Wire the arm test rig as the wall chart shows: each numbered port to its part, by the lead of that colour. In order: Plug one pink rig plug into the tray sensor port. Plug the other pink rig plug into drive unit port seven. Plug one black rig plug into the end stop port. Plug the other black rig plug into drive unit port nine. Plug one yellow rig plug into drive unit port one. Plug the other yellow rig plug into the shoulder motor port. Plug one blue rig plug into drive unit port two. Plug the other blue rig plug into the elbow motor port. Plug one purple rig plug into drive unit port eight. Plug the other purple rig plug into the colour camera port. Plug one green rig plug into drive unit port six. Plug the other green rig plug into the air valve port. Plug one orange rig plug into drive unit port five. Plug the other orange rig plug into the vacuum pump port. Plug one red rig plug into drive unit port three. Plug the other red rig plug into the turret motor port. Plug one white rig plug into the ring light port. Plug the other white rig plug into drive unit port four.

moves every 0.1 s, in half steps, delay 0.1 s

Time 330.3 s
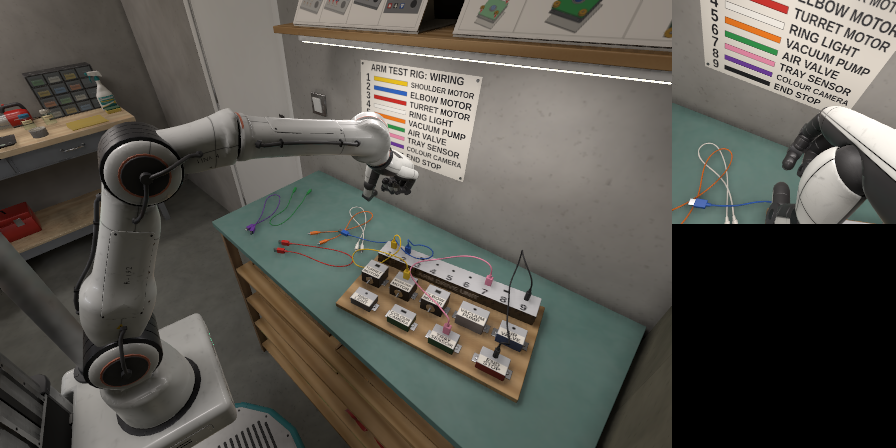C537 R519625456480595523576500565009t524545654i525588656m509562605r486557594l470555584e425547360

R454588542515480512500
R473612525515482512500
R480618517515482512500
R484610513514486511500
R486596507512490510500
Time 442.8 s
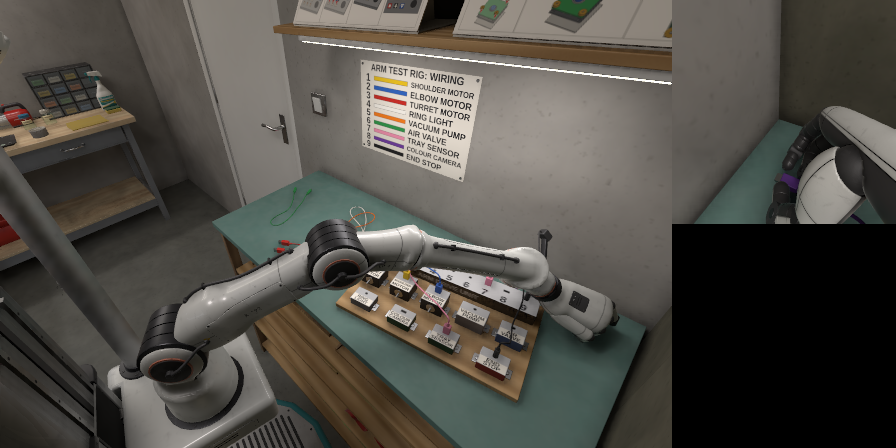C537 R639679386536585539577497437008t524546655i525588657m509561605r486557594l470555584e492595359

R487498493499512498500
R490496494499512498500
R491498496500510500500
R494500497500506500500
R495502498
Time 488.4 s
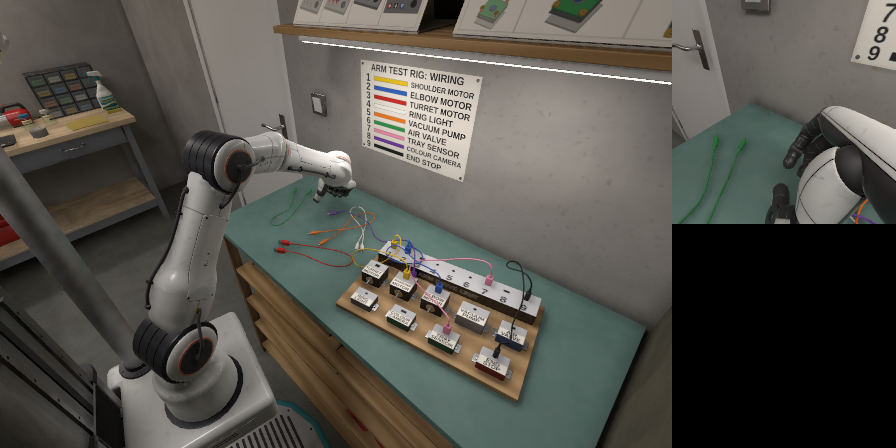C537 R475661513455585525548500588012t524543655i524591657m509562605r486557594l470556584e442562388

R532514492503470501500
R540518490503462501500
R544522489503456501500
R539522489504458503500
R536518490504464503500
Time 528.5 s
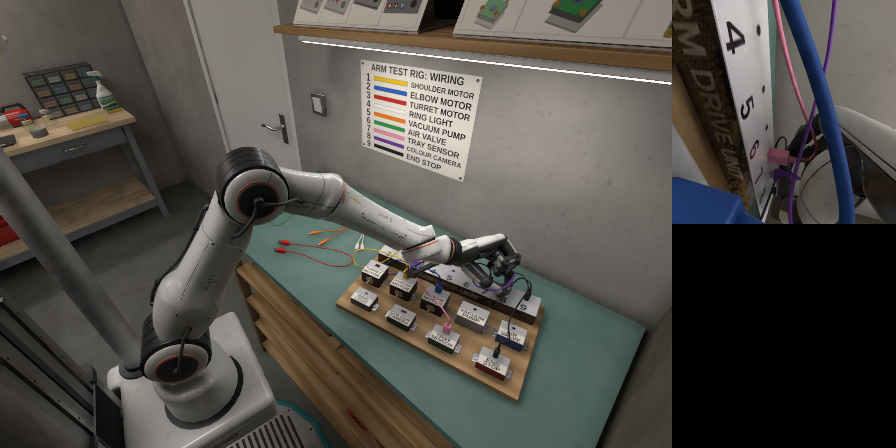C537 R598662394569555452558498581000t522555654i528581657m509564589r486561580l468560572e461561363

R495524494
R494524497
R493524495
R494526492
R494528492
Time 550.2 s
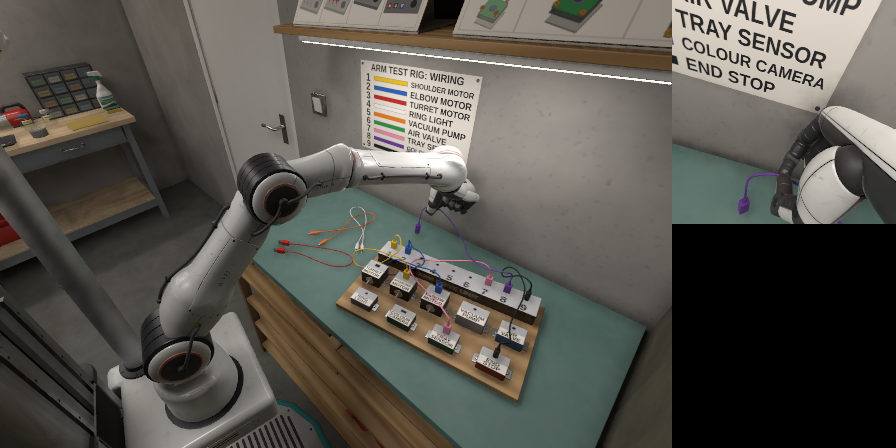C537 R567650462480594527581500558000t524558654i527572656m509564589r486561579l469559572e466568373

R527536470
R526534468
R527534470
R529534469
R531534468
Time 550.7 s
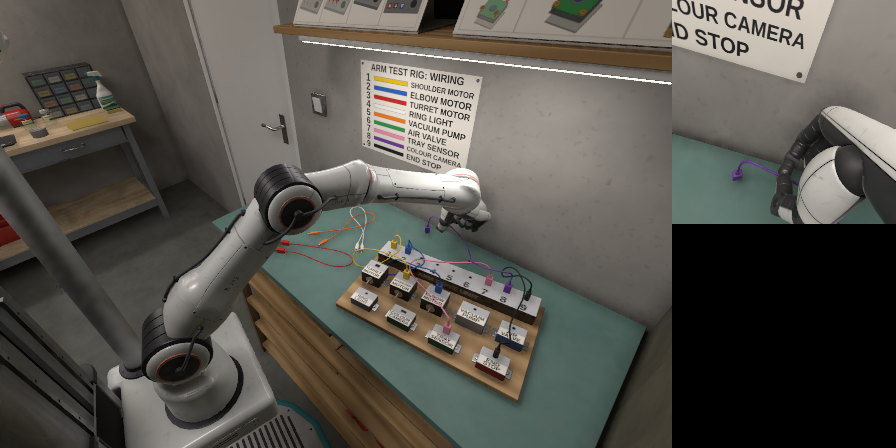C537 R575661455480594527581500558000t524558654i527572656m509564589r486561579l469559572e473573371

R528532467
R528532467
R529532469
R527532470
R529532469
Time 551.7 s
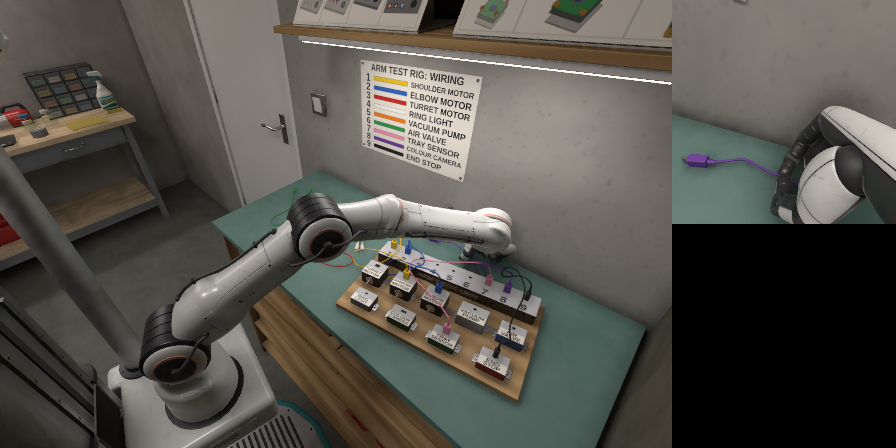C537 R589678440480594528581500558000t524558654i527572656m509564589r486561579l469559572e485586368

hold
hold
R500500500i504481487
R500502500t502513492i502489492m500500503r500499502l501499502
Rt501498498i500505498m500497509r500498505l501499505
Rt499487501i496516500m500496512r500497511l502496509
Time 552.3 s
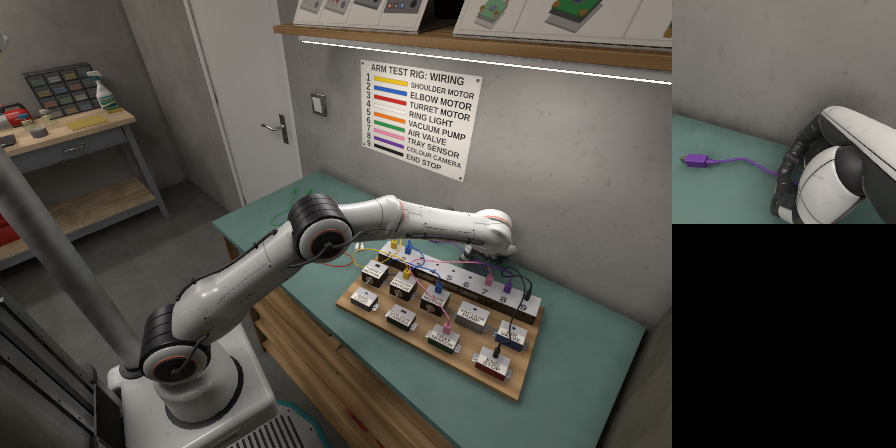C537 R589678440480594528581500558000t525558654i529572656m509564589r486561580l469559573e485587367

Rt498485501i492518501m500498511r500498507l501497509
Rt500486501i495515501m499501508
Rt500495500i498505500r500500503
R497494499t501500500l500500502
R496480502t500502500m500500501r500500503
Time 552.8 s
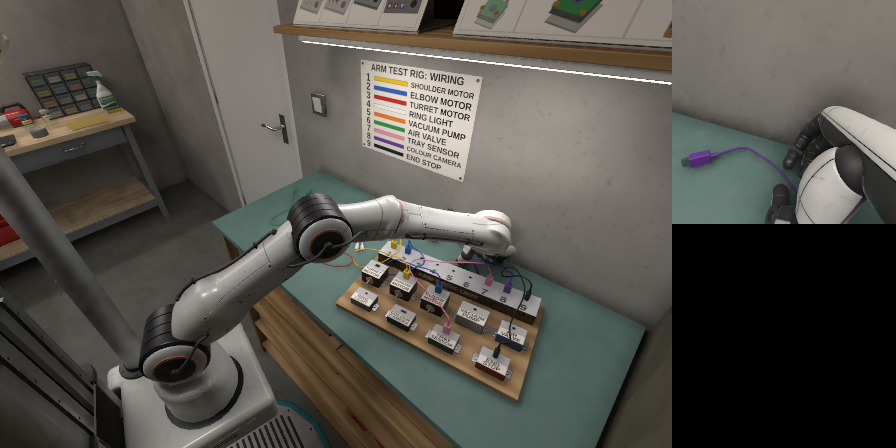C537 R589679440480594528581500558012t524542654i525590656m509562604r486557590l470555583e485586367

R492466506501500502500i500500501r500500503
R484458513504494503500
R476460519506488503500
R472476528510482506500
R470494534514476509500
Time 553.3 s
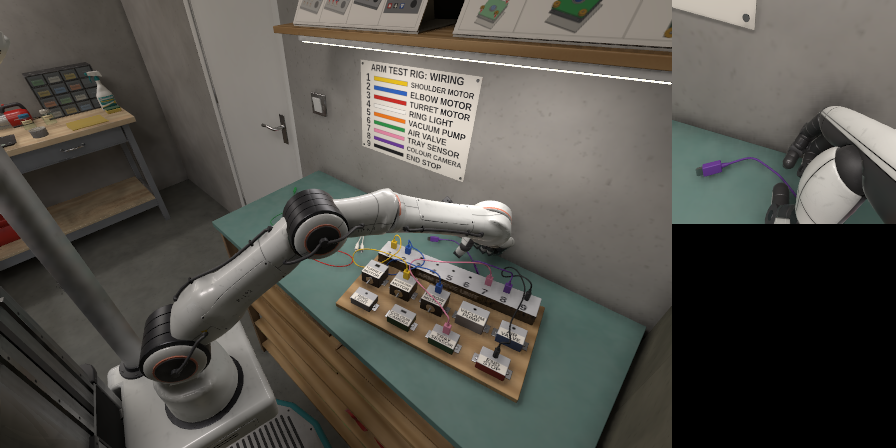C537 R586671443478593529579500561011t524544654i525591657m509562605r486557594l470555584e483584367

R470504534514476511500i500499499
R473504530514478511500
R476502528512480510500
R481504524509484509500
R484502517507488505500
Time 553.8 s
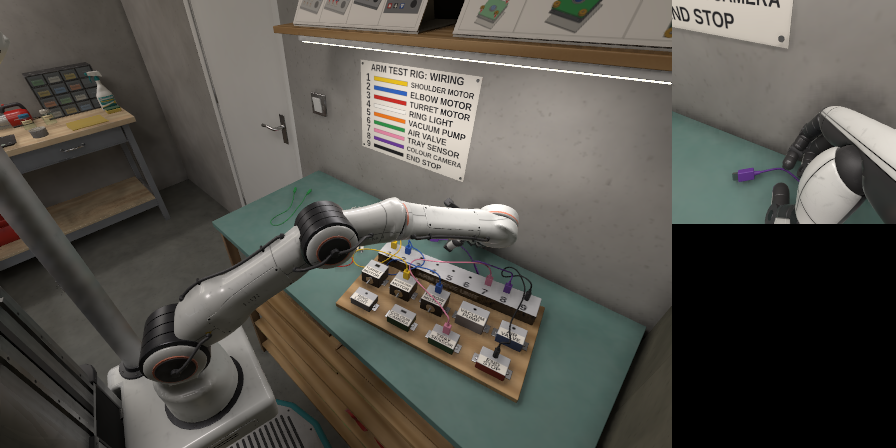C537 R578671451465587534565497576010t524544654i525588656m509561605r486557594l470555584e488592369

R489500513505492504500
hold
R497500504i499503501
R497500504499498503500
hold
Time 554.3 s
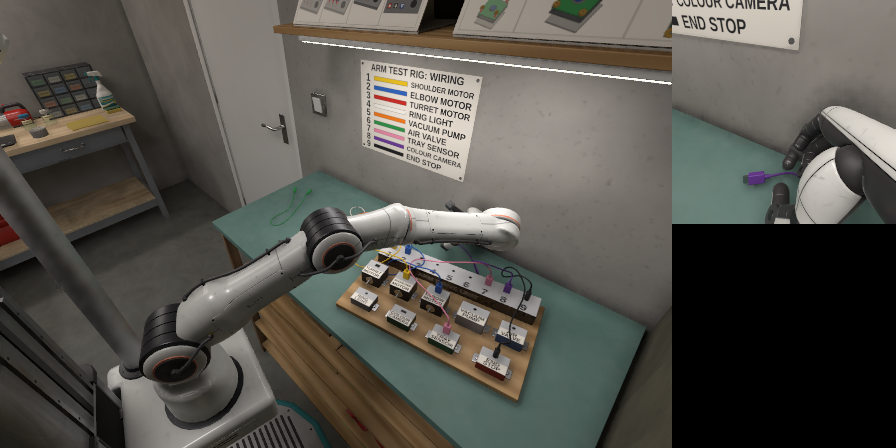C537 R576671454461585535561495579009t524544654i525588656m509561605r486557594l470555584e489596369

Ri499503500
Ri500501500
R496502505t500501500
R491504509496496502500
R490504512
R490504512498496501500
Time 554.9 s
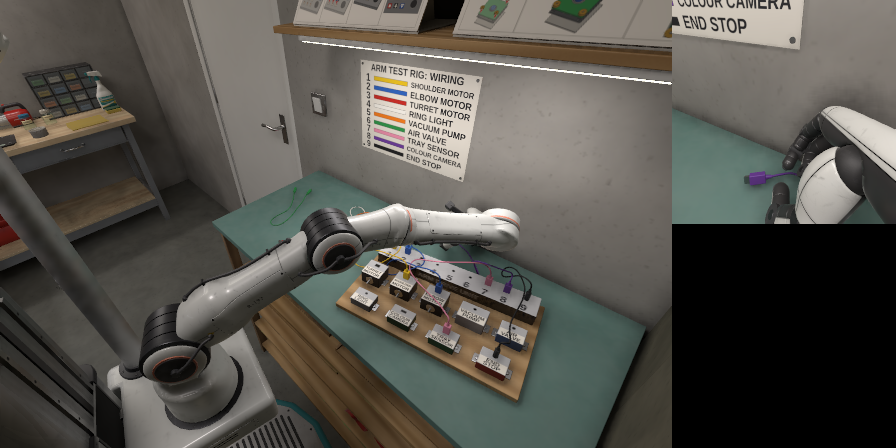C537 R575672455460585535561496579009t524544654i525588656m509561605r486557594l470555584e490596370

R491504509498496501500
R491504509496496502500i499502501
R491504509496496502500
R490504512i499503501
R491506509498496501500
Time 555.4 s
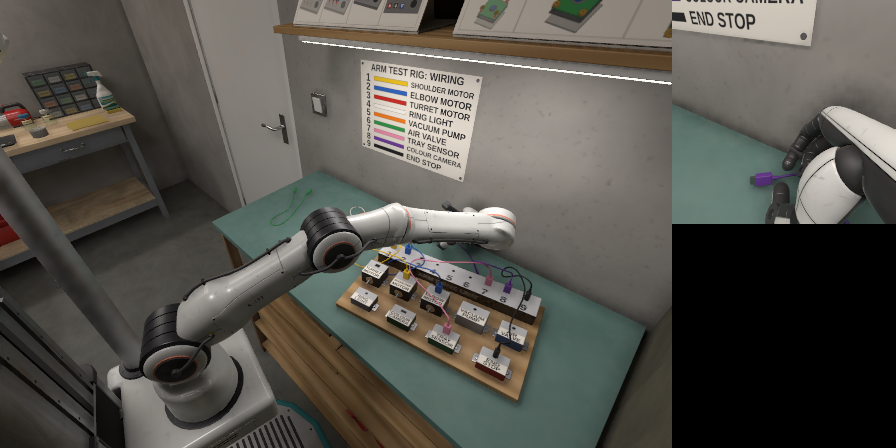C537 R573673457460585534559496581008t525545654i525587657m509561605r486557594l470555584e489596371

R491506509
R491506509497496504500
R491506509497496504500
R491508509496496502500
R491508509496496502500
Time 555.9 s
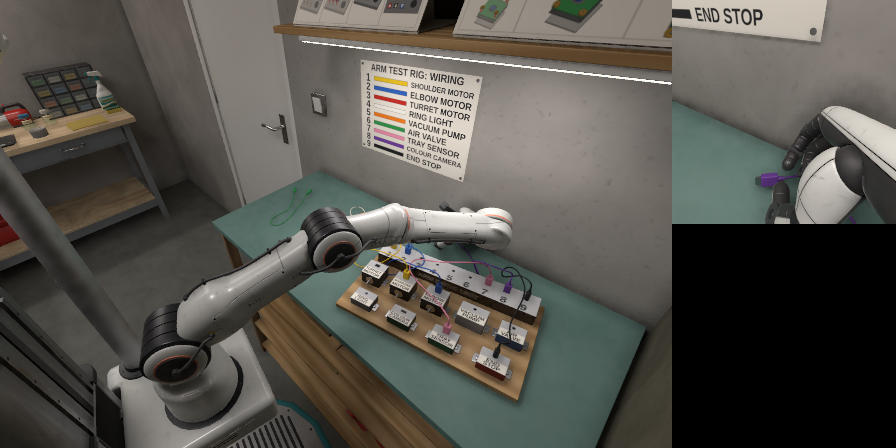C537 R572674458459585534558496582008t525545654i525587657m509561605r486557594l470555584e489597372

R491508509
R491508509496496502500i500503500
R491508509
R491508509
R493508508i499504500
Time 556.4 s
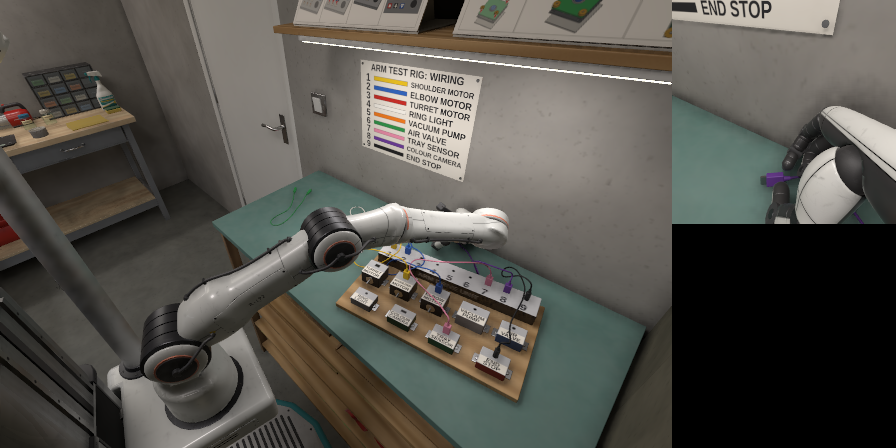C537 R570676460458585532556496583008t524545654i525587657m509561605r486557594l470555584e489598373

R492510506496496502500
R492512506
R494512505
R496510505
hold
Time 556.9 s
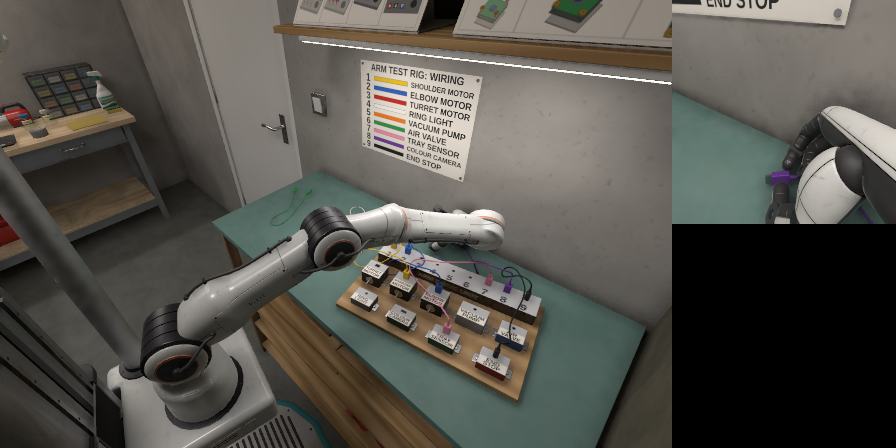C537 R568679462458585532555496583008t525545654i525588656m509562605r486557594l470555584e489598374

hold
hold
R498500501t500504500i500498501
R497502499t500505500i500496500
hold
R499500498499500503500t500503500i501495500
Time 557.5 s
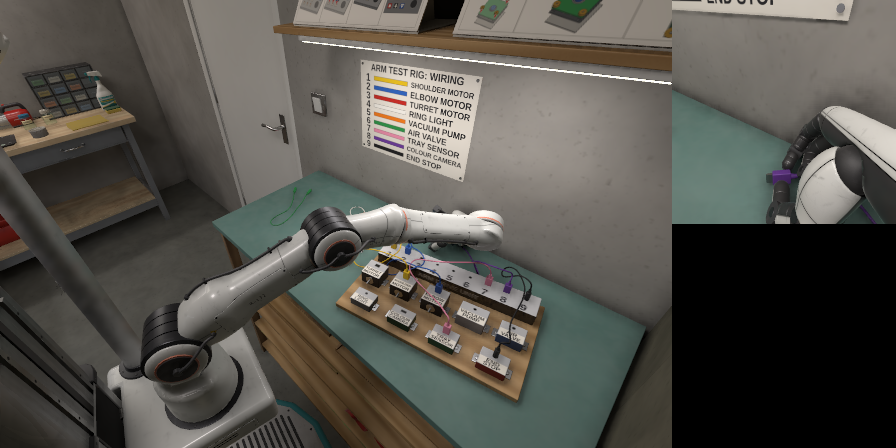C537 R568680462458585531555497583005t525548654i525587657m509561605r486557594l470555584e489599374

Ri501495500
Rt500502500i501495500
Rt500498500i500499499
R497498499t500507497i501492496m500500498r500500498l500501498
R496492497t501515493i502485492m500500495r500500496l501500496
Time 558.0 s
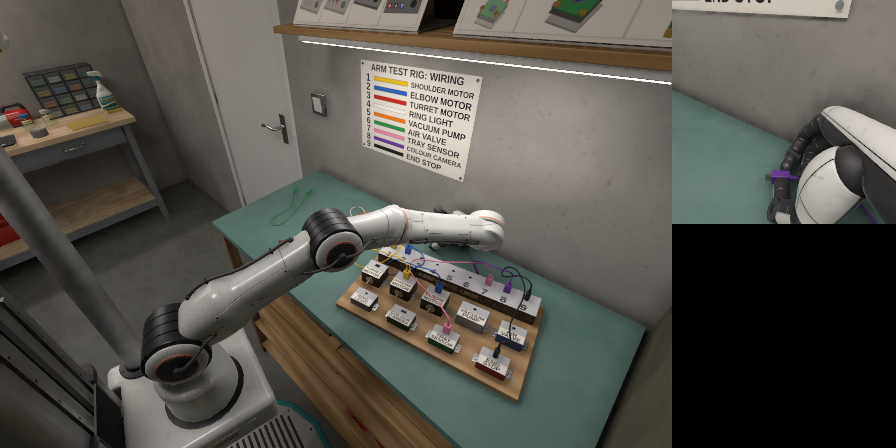C537 R568680462457585531555498583000t525550655i526582657m509561605r486557594l470555584e490599374

R495484496t502521490i504480489l501501496
R496476493t502517492i503485492m500500495r499500496l501501496
R496472493t501513494i502488494m500500496r499500496l501501496
R496470493t501509496i502491496m500500496r500500496
R496470493m500500496r500501496l500501497
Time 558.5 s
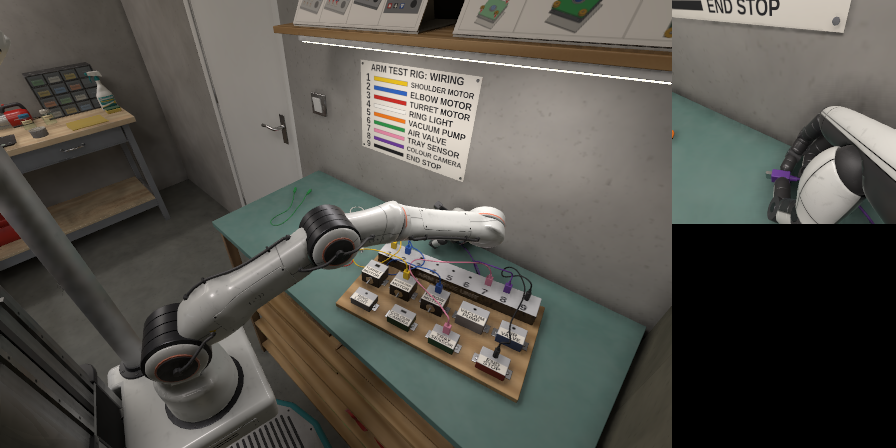C537 R568676461457585531555498583000t525552654i526580656m509562598r486557588l470557579e488596373

R497480495m500500496r500501496l500501497
Rm500500496r500501496l500501497
Rm500500496r500501496l500501497
hold
R499494498m500502498r499502498l500501498
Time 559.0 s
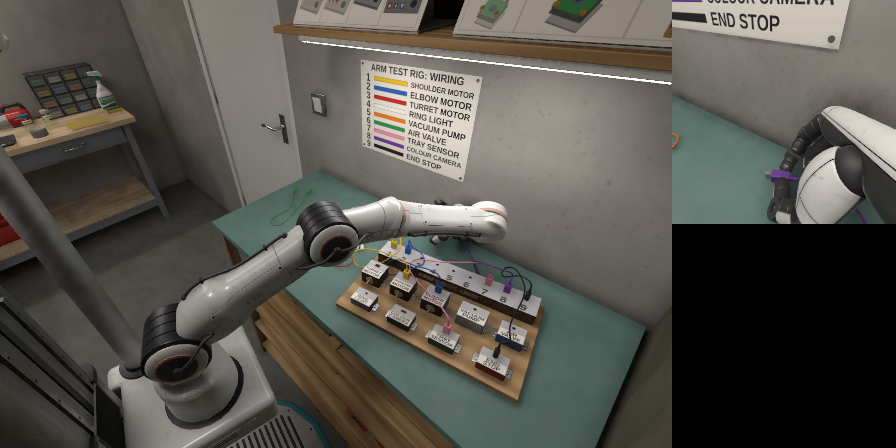C537 R567672460457585531555498583000t525551655i527579656m509562592r486558582l469558574e488594373

R501482493500508500500
R502468487500516500500
R501448481498526501500t500511495i501490495m500501499r500502499
R504438478498534501500t501513494i502488494
R504424473498540501500t501515493i502486493
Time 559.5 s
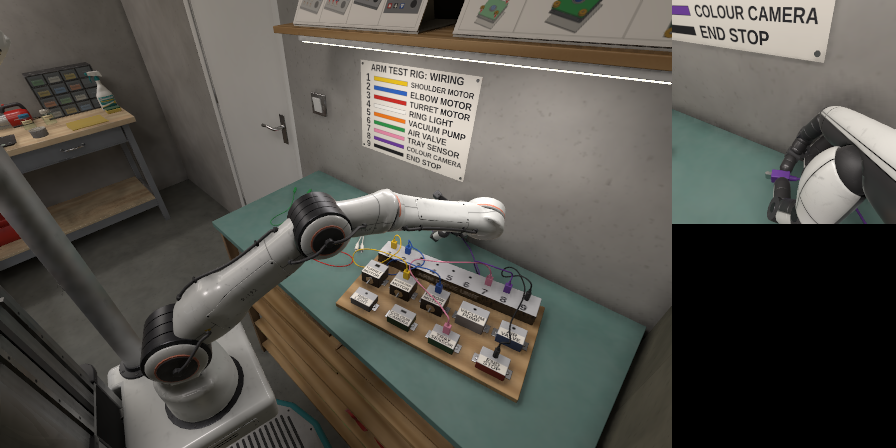C537 R568666458460585535565499576000t525551655i526579656m509564590r486560580l469559572e483586371

R504414469496546502500t502517491i503484491
R506406468496552502500t502519490i504482490
R504406469497554499500t502521489i504481489
R503412471497550499500
R502422474496544500500
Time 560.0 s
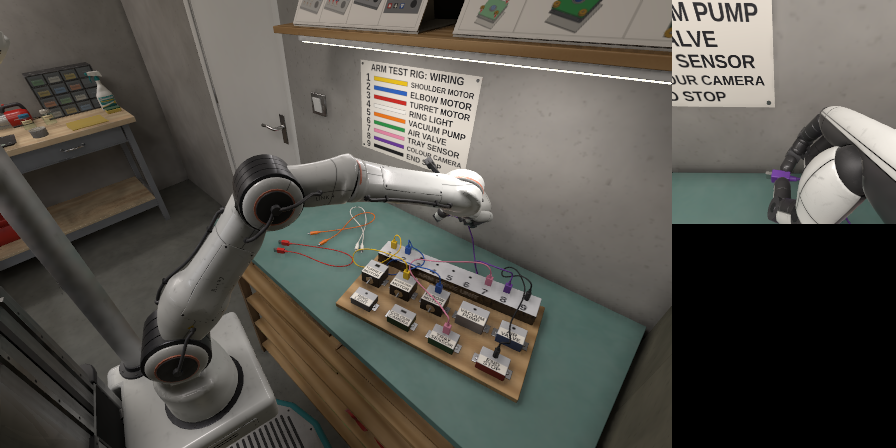C537 R571643451479584550592500539000t525551655i526579656m509564589r486561579l469559572e464563364

R504430478496542500500i504481488
R501436481497538499500
R501440484497536499500
R501446484496538502500
R502450486496538502500
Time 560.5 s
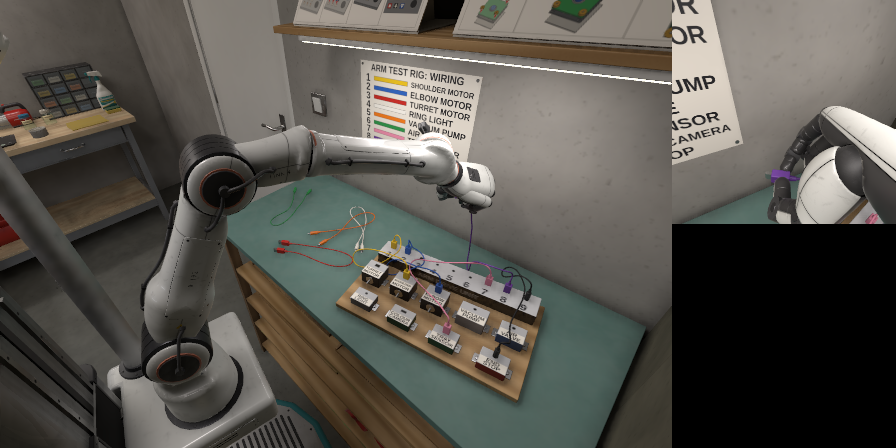C537 R573624445499584554600500501000t525552655i527579656m509564589r486561579l469559572e449553361

R502452486497538499500
R501456488497540499500
R500464491496540500500
R499474494496536500500
R500480496497530499500
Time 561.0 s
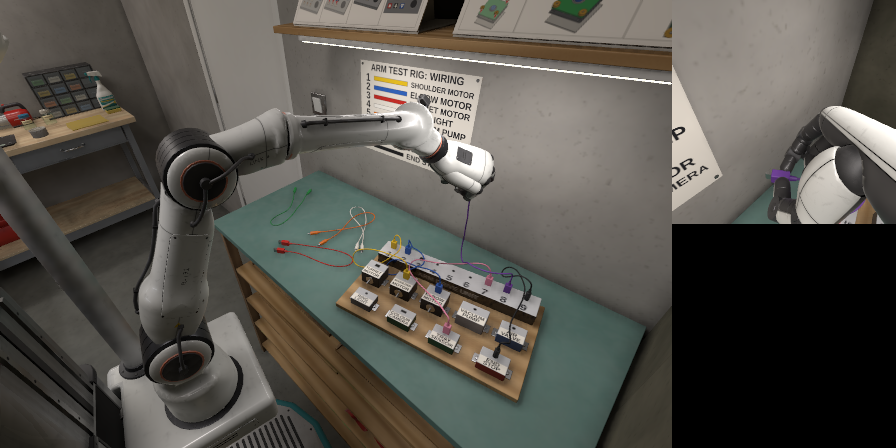C537 R575612441518584550593501465000t525552655i527579656m509564589r486561579l469559572e443551362

R500486496497522499500
R501490497497516499500
R501494497
R500496500500502500500
Rt502516492i503485492m500500499r499500499l500501500
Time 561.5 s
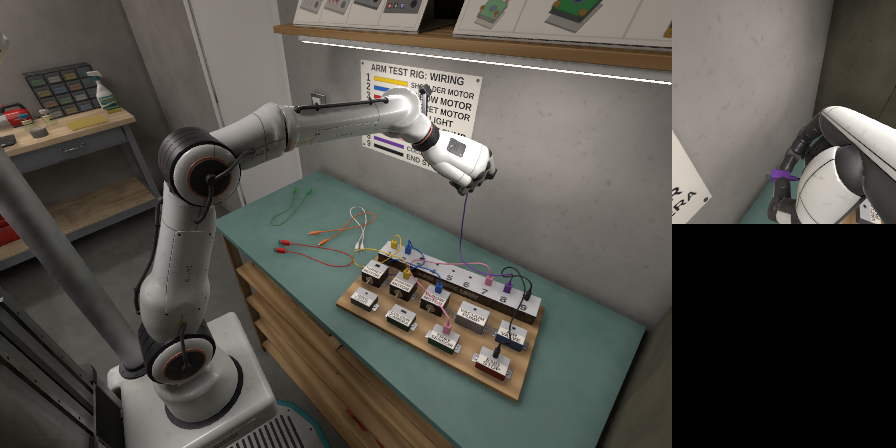C537 R576609440528585545585500448000t525552655i527579656m509564589r486561579l469559572e443552365

Rt501512494i502489494m500501498r499501498l500501499
Rt500509495i500491495
Rm501500500r500500499
Rm500499501l501499501
hold
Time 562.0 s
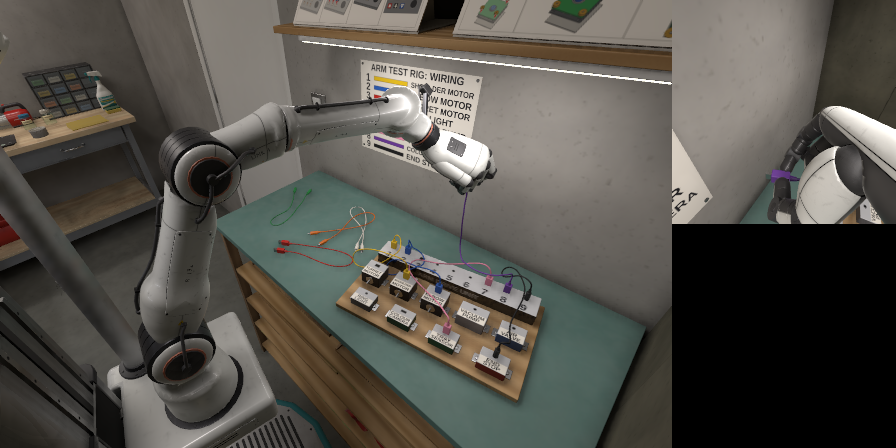C537 R576609440528585545585500448000t525551655i526579656m509565587r485562578l468560571e443552365

R498498496 B500501500
R501498493 B500502500
R503498492 B499503500
R504498491 B499505500
R506498490 B499506500
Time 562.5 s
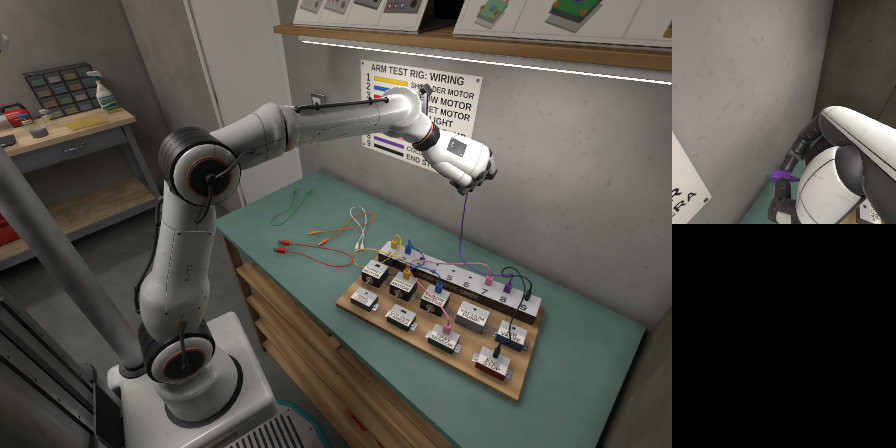C537 R576609440528585545585500448000t525551655i526579656m509564588r486561578l469559571e443552365

R510498488 B499507500
R511498486 B498508500
R511498483 B498510500
R513498482 B498511500
R513498482 B498511500
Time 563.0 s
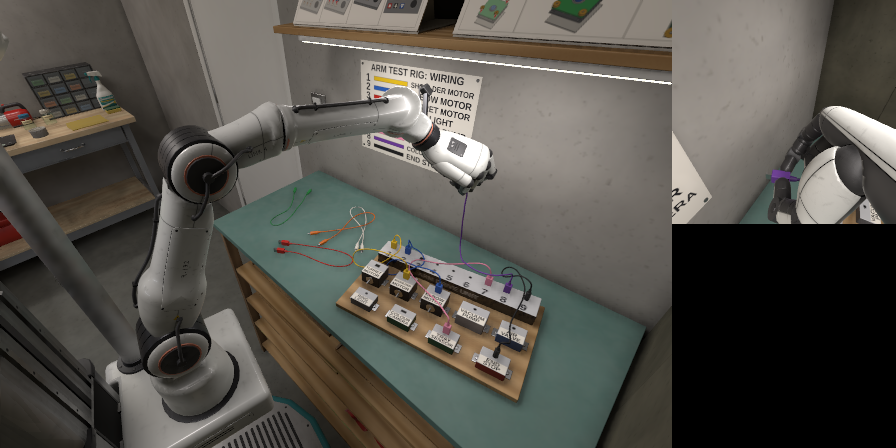C537 R576609440528585545585500448000t525551655i526579656m509564588r486561578l469559571e441552368

R516500478 B497512501
R518498477 B497513501
R516498478 B497514500
R518496477 B497515500
R521496476 B497515500
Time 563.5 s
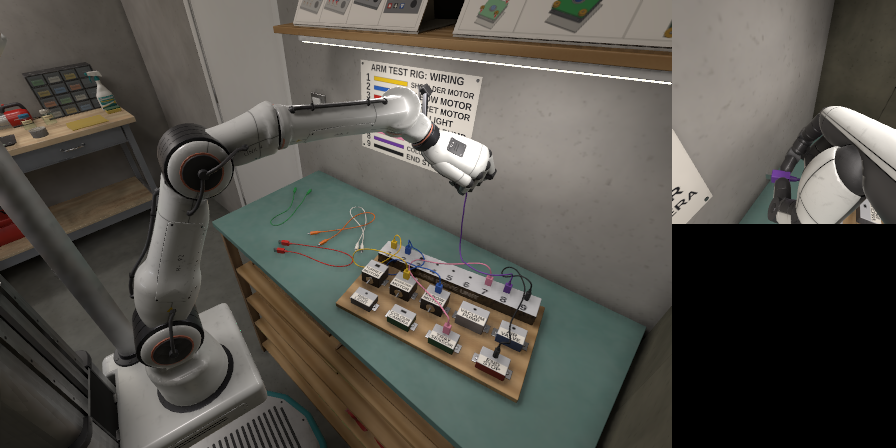C537 R576609440528585545585500448000t525551655i526579656m509564588r486561578l469559571e438553372

R521496476 B497516500
R520500474 B497516500
R518498475 B497516500
R520498474 B497516500
R520498474 B497516500
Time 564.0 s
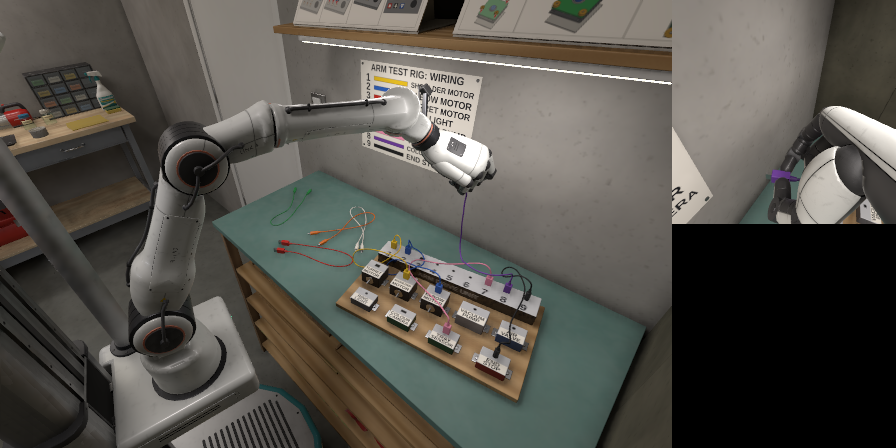C537 R576609441528585545585500448000t525551655i526579656m509564588r486561578l469559571e435554378

R520498474 B497516500
R520496474 B497516501
R520498474 B497516501
R519498476 B497515500
R519498476 B497515500
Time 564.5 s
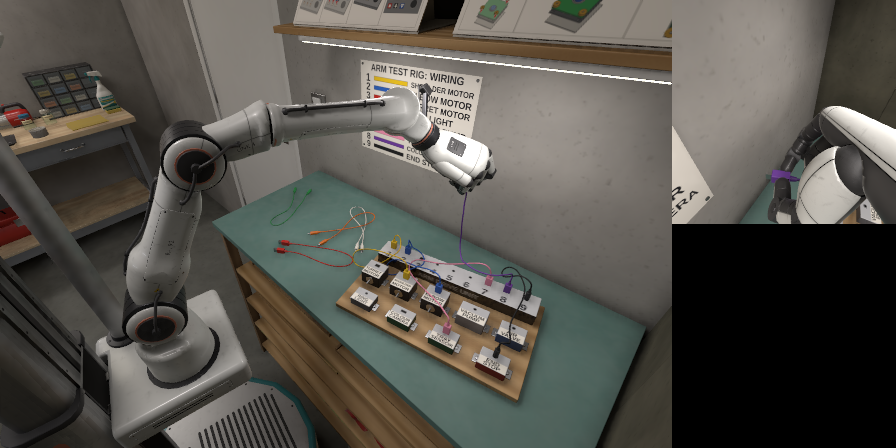C537 R575609441527585545585500448000t525551655i526579656m509564588r486561578l469559571e433555383

R518496477 B497514500
R517498480 B497514500
R515498481 B497513500
R513498482 B498512500
R513496482 B498510500
